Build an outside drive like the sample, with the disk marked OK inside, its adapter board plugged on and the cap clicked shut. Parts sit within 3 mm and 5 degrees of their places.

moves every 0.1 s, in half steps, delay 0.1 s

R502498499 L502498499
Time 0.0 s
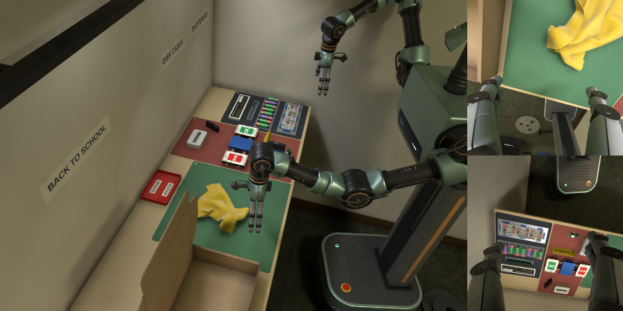C543 R602700589500600500498500400126t500425646i512574647m488574647e670609614 L530737445500600500502500600126t500575645i512426647m488426647e605705443

R502494499 L502494499
R503480498e496480497 L502480499e498480501
R504464500e497464499 L503464498e500464500
R504452500e496454497 L503452498e498454501
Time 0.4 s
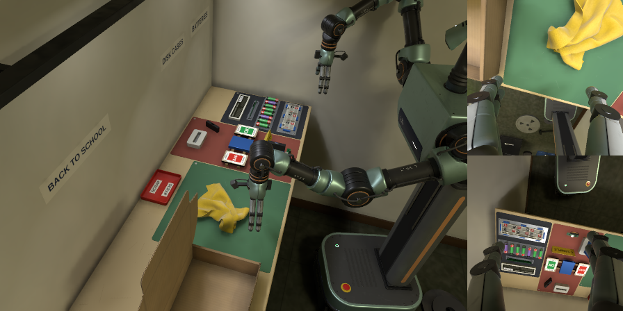C543 R602696589500600500498500400126t500425646i512574647m488574647e671605614 L530733445500600500502500600126t500575645i512426647m488426647e605701443

R503444498e500450491 L503446498e496450500
R502450499e498452492 L502450499e496452500
R502458499e495458496 L502458499e498456501
R502462499e495460498 L502462499e500460500
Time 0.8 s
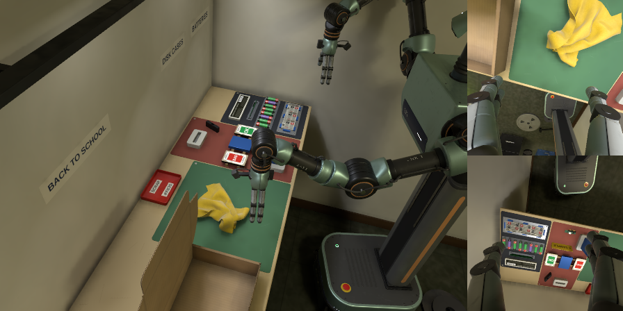C543 R602685589500600500498500400126t500425646i512574647m488574647e671595613 L530722445500600500502500600126t500575645i512426647m488426647e605691443

R502460499e495458498 L502460499e500458500
R503462498e495460498 L503462498e500460500
R505470497e492462502 L503468498e502462499
R503486498e490478503 Le502478499
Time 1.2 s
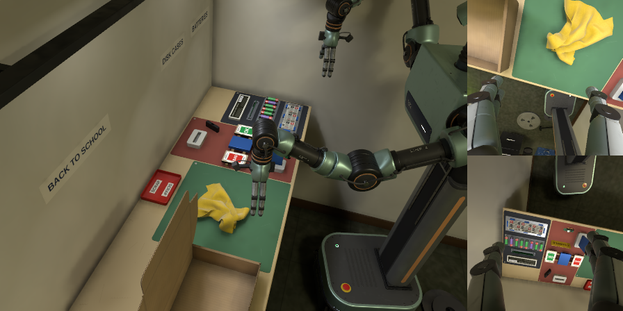C543 R602678589500600500498500400126t500425646i512574647m488574647e671587614 L530715445500600500502500600126t500575645i512426647m488426647e605683443

hold
hold
L502496499
hold
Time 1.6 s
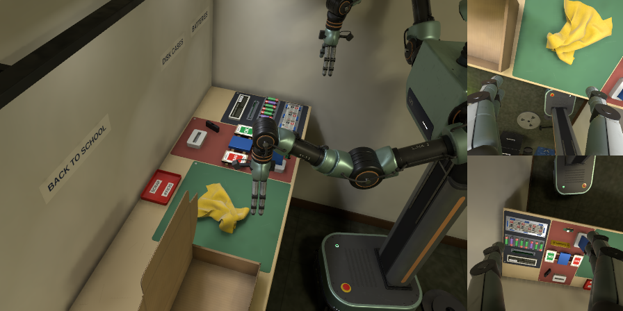C543 R601678589500600500498500400126t500425646i512574647m488574647e670586614 L530715445500600500502500600126t500575645i512426647m488426647e605682443

hold
B502500508
B507500522
B512500539
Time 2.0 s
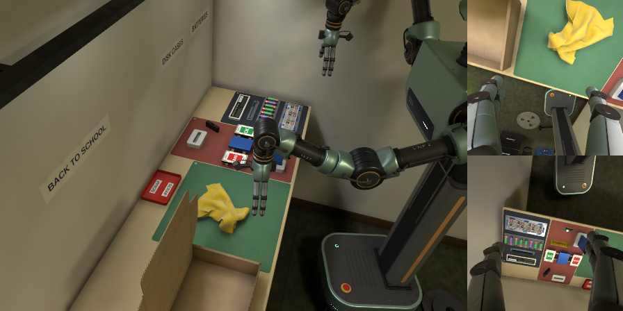C543 R599677587500600500501500400126t500425646i512574647m488574647e666586613 L531714440500600500499500600126t500575645i512426647m488426647e606682440

B517500552
B520501562
B521501568
B520501567
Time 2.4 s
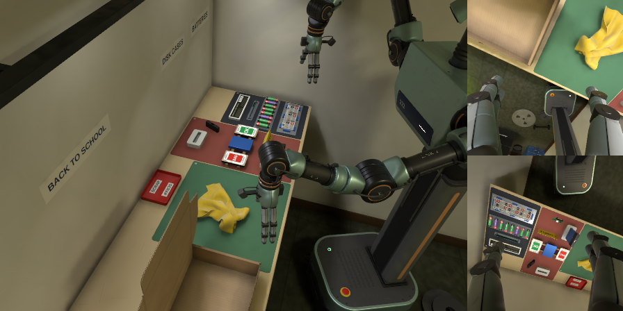C543 R575678568500600500518500402126t500425646i512574647m488574647e638586605 L535715411500600500482500598126t500575645i512426647m488426647e610682425

B519501562
B516501552
B512501540
B507500524
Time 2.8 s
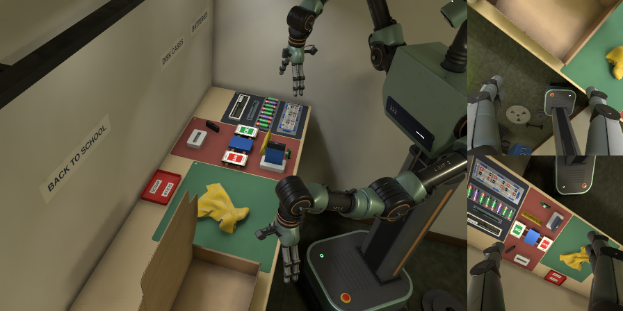C543 R559677546500600500534500406126t500425646i512574647m488574647e615586595 L545715386500600500466500594126t500575645i512426647m488426647e616683411

hold
hold
hold
R504498503
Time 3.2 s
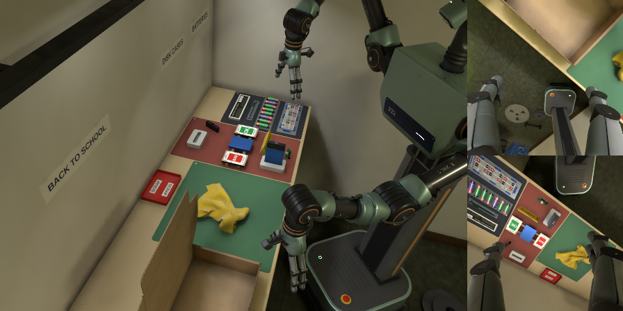C543 R559677545500600500535500406126t500425646i512574647m488574647e613586594 L546714384500600500465500594126t500575645i512426647m488426647e617683411

hold
hold
hold
hold
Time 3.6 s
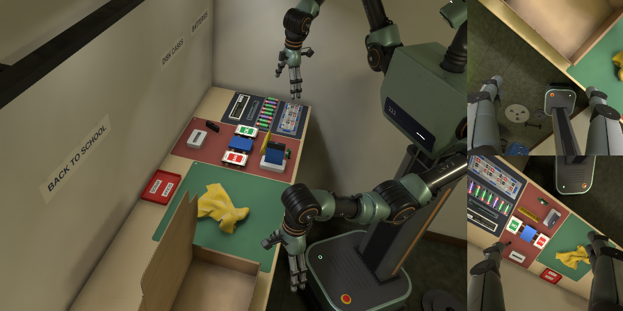C543 R558677545500600500535500406126t500425646i512574647m488574647e613586594 L546715384500600500465500594126t500575645i512426647m488426647e616682411

hold
hold
hold
hold
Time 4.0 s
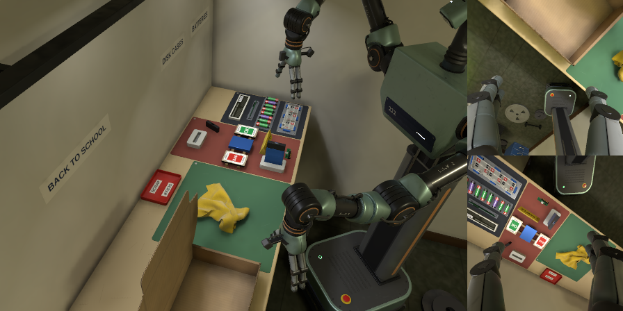C543 R558677545500600500535500406126t500425646i512574647m488574647e613586594 L546714384500600500465500594126t500575645i512426647m488426647e616682411

R500500504
R500502509
R500502512
R499504514501498502500
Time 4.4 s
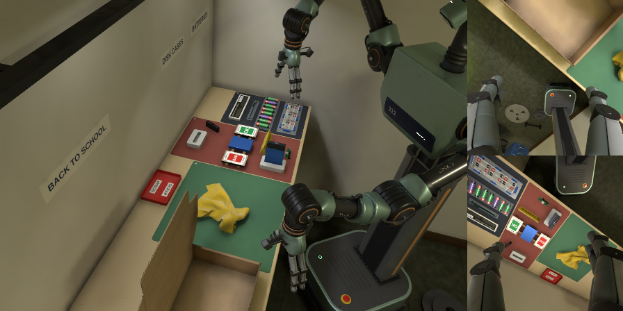C543 R558678547500600500535500406126t500425646i512574647m488574647e612589597 L546714384500600500465500594126t500575645i512426647m488426647e616682410

R498506517
R496508518499498503500
R493512520
R492514523500500504500
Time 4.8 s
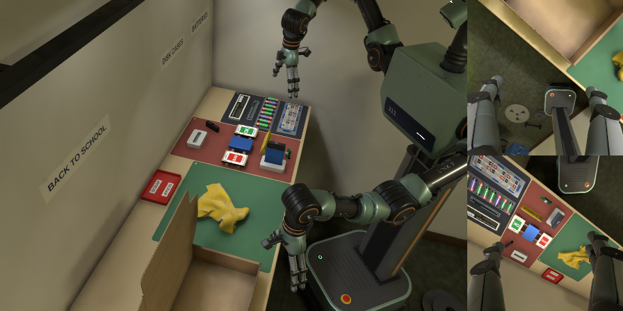C543 R556680551499600499537500407126t500425646i512574647m488574647e611598605 L546714384500600500465500594126t500575645i512426647m488426647e616682410

R490516524501500506500
R489518525501500506500
R486522524501502506500
R485524522501502506500
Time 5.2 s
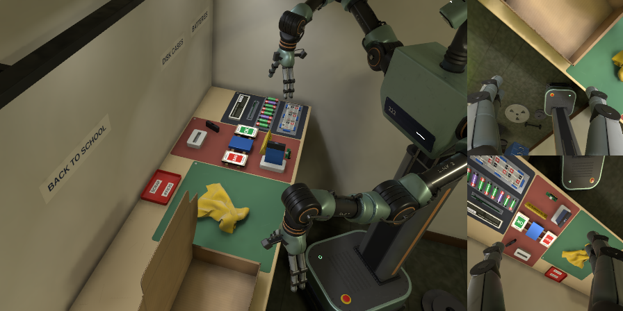C543 R552685556494600499536501407126t500425646i512574647m488574647e609614614 L546714384500600500465500594126t500575645i512426647m488426647e616682410

R486526519501504506500
R482528517502506508500
R481528515501508511500
R484528512500508509500
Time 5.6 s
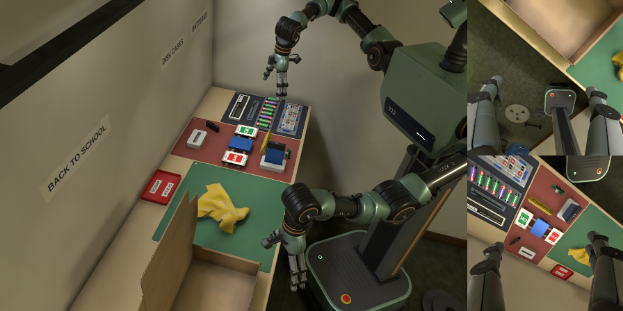C543 R547691559489599500532504405126t500425646i512574647m488574647e607631618 L546714384500600500465500594126t500575645i512426647m488426647e616682411

R484530509500510509500e495592507
R484530509500510509500e489602501
R483530503500512509500e491600496
R487530501500514509500e493590488 Le497494499
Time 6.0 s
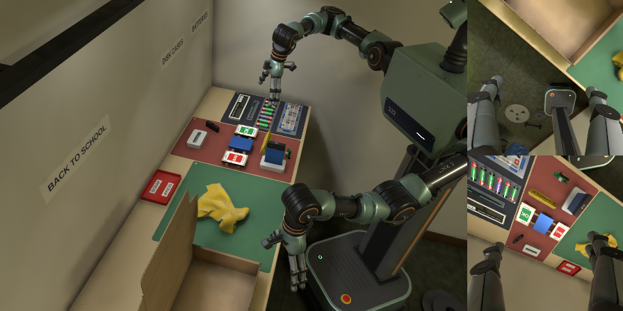C543 R542698561483599501524505403126t500425646i512574647m488574647e605651619 L546714384500600500465500594126t500575645i512426647m488426647e617682411

R491528496499514507500
R492526493499514507500
R491522491499514507500
R494524490498514505500
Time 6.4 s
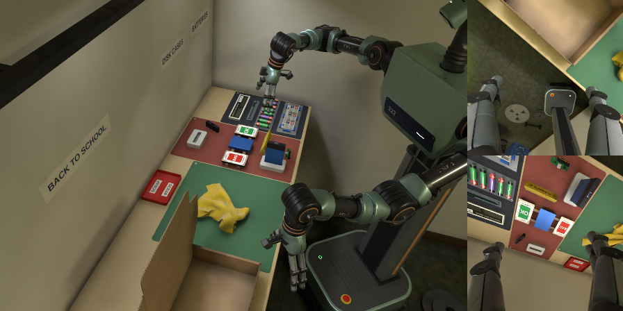C543 R539705559478598502513505401126t500425646i512574647m488574647e604668614 L546714384500600500465500594126t500575645i512426647m488426647e616682410

R495518491497514504500
R497516490499512503500
R499514489499510503500
R500512488499510503500
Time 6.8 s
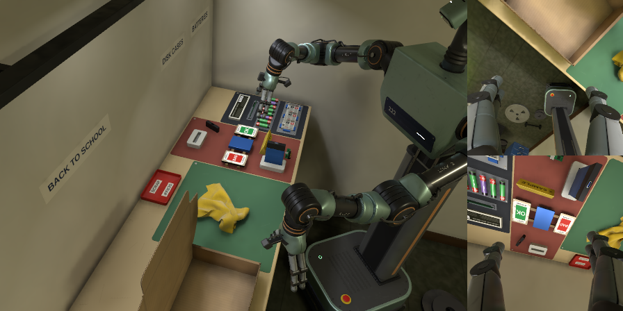C543 R537709557476597503504504400126t500425646i512574647m488574647e603680608 L546714384500600500465500594126t500575645i512426647m488426647e616682411

R501508490499508503500
R502506492498506501500
R503504494498506501500
hold
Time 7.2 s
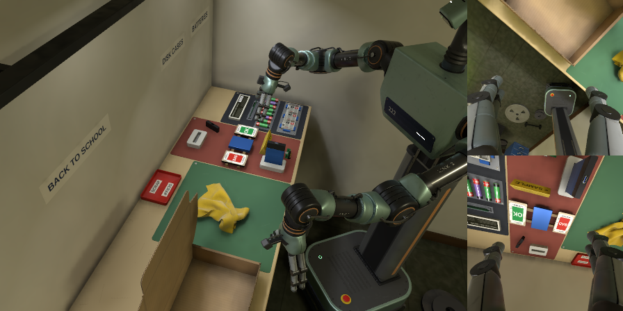C543 R537711555476597503498503400126t500425646i512574647m488574647e603686605 L546714384500600500465500594126t500575645i512426647m488426647e616682411

hold
hold
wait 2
R507496501
hold
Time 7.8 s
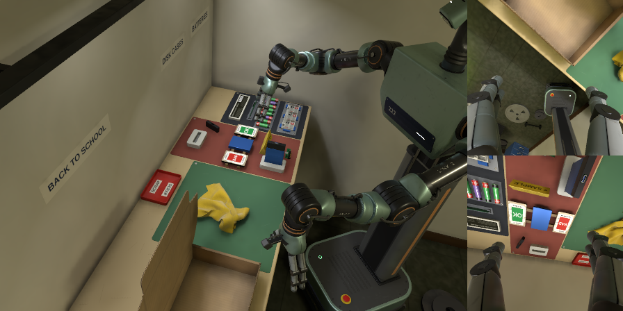C543 R537711555475597503498503400126t500425646i512574647m488574647e603686605 L546714384500600500465500594126t500575645i512426647m488426647e616682411

hold
hold
R498508501500502500500t500506500i500494500m500494500
R493522504499506503500t500512500i500488500m500488500
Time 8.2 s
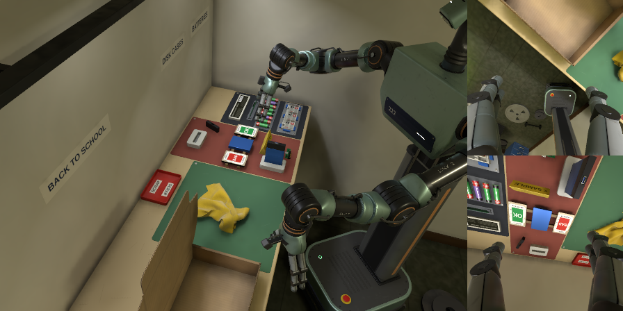C543 R537712555475597504497503400126t500426646i512572647m488572647e603686605 L546714384500600500465500594126t500575645i512426647m488426647e616682411

R485542506497508504500i500489500m500489500
R478560510497512506500t500510499i500490499m500490499
R471580514500514512500t500507500i500489500m500489500
R469588515502516515500t500506500i500489500m500489500
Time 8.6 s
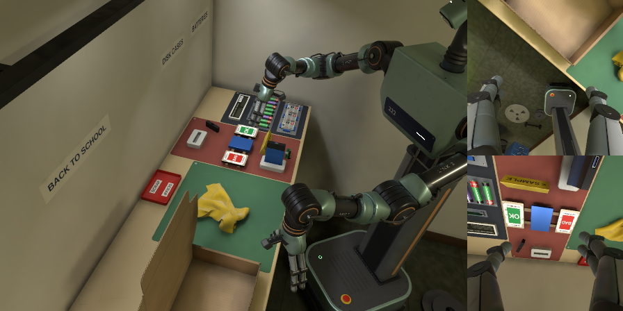C543 R531725557471596504489501401101t500440646i512558647m488558647e608693602 L546714384500600500465500594126t500575645i512426647m488426647e616682411

R472592516502516515500t500506500i500495500m500495500
R472594516502516515500t500506500i500496500m500496500
R478586514502514512500t500505500i500501500m500501500
R485572511501512511500t500504501i500493500m500493500
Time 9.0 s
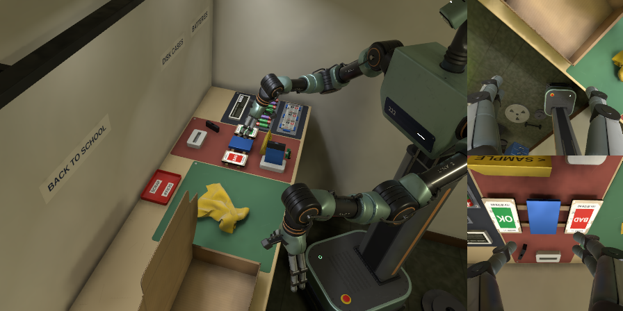C543 R525745561463592509477500403088t500447646i512552647m488552647e615705594 L546714384500600500465500594126t500575645i512426647m488426647e616682411

R492552507501508506500t500499500i500497500m500497500
R497532504501506502500t500501500i500499500m500499500
R500514500t500515499i500490500m500490500
R502502499t500503500i500501500m500501500
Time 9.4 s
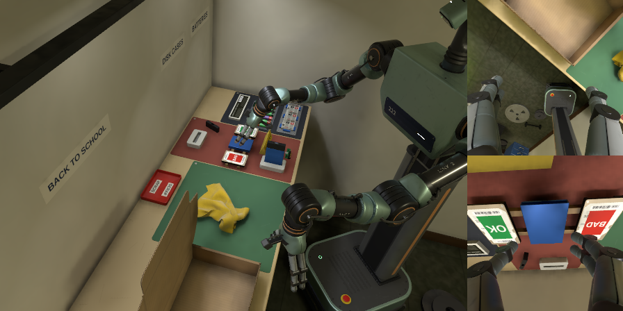C543 R523754562461591511472500404080t500450646i512548647m488548647e618709590 L546714384500600500465500594126t500575645i512426647m488426647e616682411

Rt500506500i500495500m500495500
Rt500494500i500505500m500505500
hold
hold
R502496499
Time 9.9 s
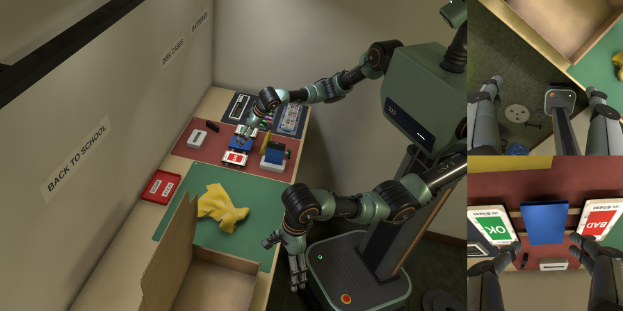C543 R523754562461591511472500404080t500451646i512548647m488548647e618709590 L546714384500600500465500594126t500575645i512426647m488426647e616682411

R500496500
hold
hold
hold
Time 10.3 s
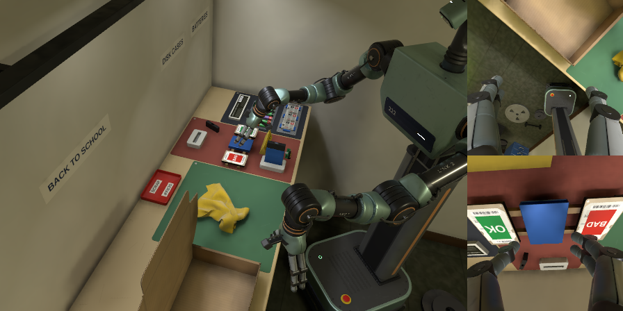C543 R523754562461591511472500404082t500450646i512549647m488549647e617709590 L546714384500600500465500594126t500575645i512426647m488426647e616682411

R503512498
R503528498
R503538498
R505540497
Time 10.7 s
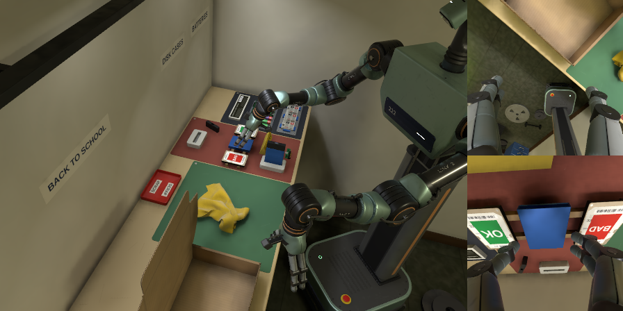C543 R523760562461591511472500404082t500450646i512549647m488549647e619711587 L546714384500600500465500594126t500575645i512426647m488426647e616682411

R503530498
R503518498
R503506501
hold
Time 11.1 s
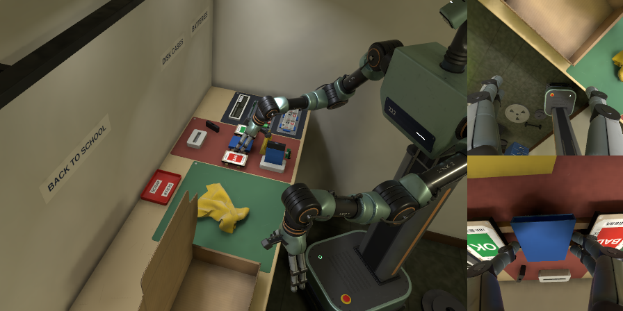C543 R523765561461591512472500404082t500450646i512549647m488549647e620713585 L546714384500600500465500594126t500575645i512426647m488426647e616682411

hold
R502498499t500505500i500497500m500497500
Rt500506500i500496500m500496500
hold
Ri500496500m500496500
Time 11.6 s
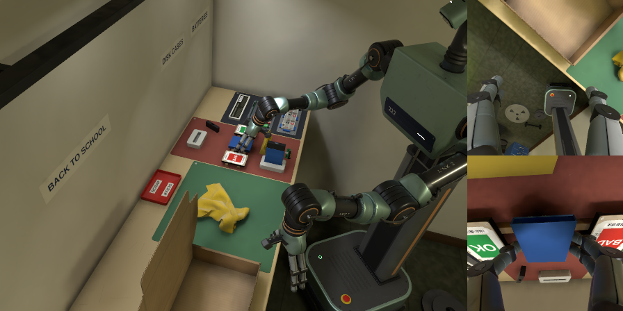C543 R523765561461591512472500404074t500455646i512546647m488546647e620713585 L546714384500600500465500594126t500575645i512426647m488426647e616682411

Rt500496500i500496500m500496500
Ri500496500m500496500
Rt500504500
Rt500512499i500493499m500493499
Rt500518498i500489499m500489499
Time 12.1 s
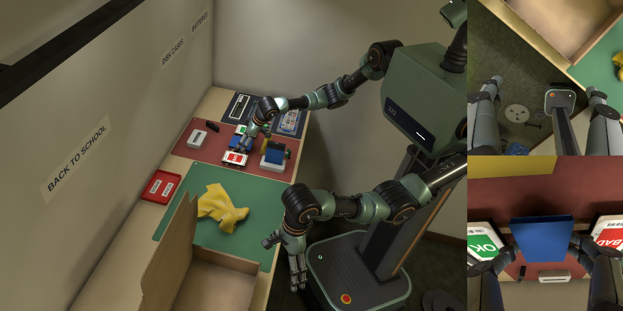C543 R523765561461591512472500404073t500453646i512543647m488543647e620713585 L546714384500600500465500594126t500575645i512426647m488426647e616682411

R502492499i500488499m500488499
R502486499t500518497i500485498m500485498
R503476501t500518498
R503470501
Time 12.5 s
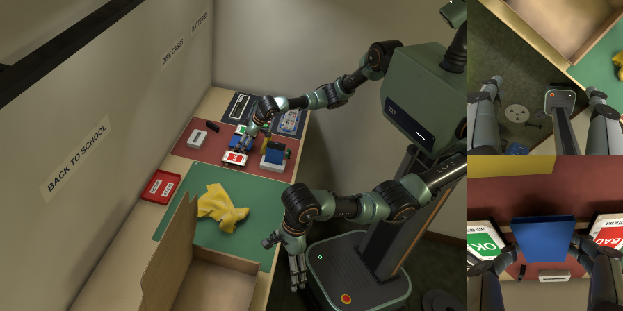C543 R523763561461591511472500404070t500456645i512542647m488542647e620712586 L546714384500600500465500594126t500575645i512426647m488426647e616682411

R503468501
R502472499
R502480499
hold
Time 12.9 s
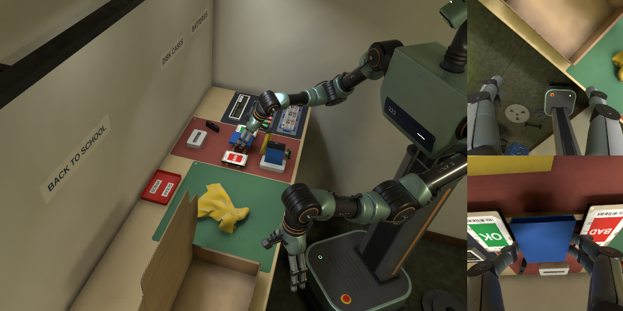C543 R523757561461591511472500404070t500456645i512542647m488542647e619711588 L546714384500600500465500594126t500575645i512426647m488426647e616682411

hold
hold
R494490501494496506500
R483482503487494510500
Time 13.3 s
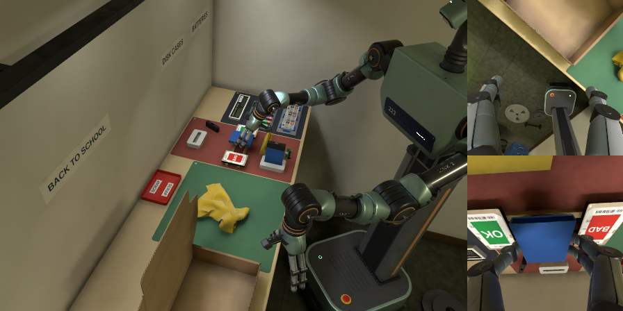C543 R523756561460591509473498404070t500456645i512542647m488542647e619709590 L546715384500600500465500594126t500575645i512426647m488426647e616682411

R470474503473494513500
R458472503458498514500
R450474505444508515500
R445478508433520515500
